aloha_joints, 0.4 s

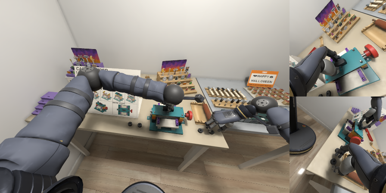R joints 51 57 -48 91 105 -86 -70, 488 -282 39, 0 0 -100, -11 99 0, 36, tips 15 22 124, 24 72 125, 6 72 125, -10 40 67, -21 39 60. L joints 94 16 -94 109 55 -91 101, 510 -20 113, 2 -3 -100, -99 -12 -2, 12, tips 15 -33 125, 24 -60 126, 7 -60 126, -10 -43 56, -22 -42 51. Torso joints 656. Base. Camera 132 20 525, 72 18 -67, 25 -97 0
[1.636, 0.283, -1.641, 1.898, 0.953, -1.590, 1.762, 0.13, 0.015, -0.033, 0.125, 0.024, -0.060, 0.126, 0.007, -0.060, 0.126, -0.010, -0.043, 0.056, -0.022, -0.042, 0.051, 0.897, 1.003, -0.838, 1.586, 1.840, -1.494, -1.228, 0.37, 0.015, 0.022, 0.124, 0.024, 0.072, 0.125, 0.006, 0.072, 0.125, -0.010, 0.040, 0.067, -0.021, 0.039, 0.060, 0.656, 0.000, 0.000, 0.000]

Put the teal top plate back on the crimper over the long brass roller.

[1.631, 0.285, -1.644, 1.902, 0.948, -1.589, 1.765, 0.00, 0.015, -0.032, 0.125, 0.024, -0.061, 0.126, 0.007, -0.062, 0.126, -0.010, -0.043, 0.056, -0.021, -0.041, 0.052, 0.897, 1.003, -0.837, 1.587, 1.840, -1.494, -1.228, 0.37, 0.015, 0.021, 0.124, 0.024, 0.072, 0.125, 0.006, 0.072, 0.125, -0.010, 0.040, 0.067, -0.021, 0.039, 0.060, 0.656, 0.000, 0.000, 0.000]
